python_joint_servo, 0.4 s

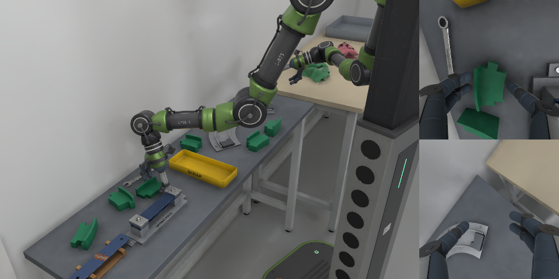R joints 30 2 89 68 -75 67, 580 -326 123, 59 13 -80, -35 -85 -40, 70, tips 0 -44 146, 12 43 146, -12 43 146. L joints 44 17 69 -17 -105 -42, 417 553 35, 24 1 -97, -97 -6 -24, 60, tips 0 39 145, 12 -38 147, -12 -38 147. Torso joints 789. Base. Camera -567 1112 880, 66 -55 -52, -65 -76 -3
right.servo_j([0.519, 0.035, 1.548, 1.190, -1.308, 1.178])
right.gripper.move(0.070)
right.move_thumb(0.000, -0.044, 0.146)
right.move_index(0.012, 0.043, 0.146)
right.move_middle(-0.012, 0.043, 0.146)
left.servo_j([0.760, 0.292, 1.202, -0.299, -1.839, -0.731])
left.gripper.move(0.060)
left.move_thumb(0.000, 0.039, 0.145)
left.move_index(0.012, -0.038, 0.147)
left.move_middle(-0.012, -0.038, 0.147)
torso.move(0.789)
base.move(0.000, 0.000, 0.000)

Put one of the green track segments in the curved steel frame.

right.move_index(0.012, 0.043, 0.147)
right.move_middle(-0.012, 0.043, 0.147)
left.servo_j([0.761, 0.293, 1.182, -0.298, -1.820, -0.725])
left.gripper.move(0.063)
left.move_thumb(0.000, 0.041, 0.145)
left.move_index(0.012, -0.039, 0.147)
left.move_middle(-0.012, -0.039, 0.147)
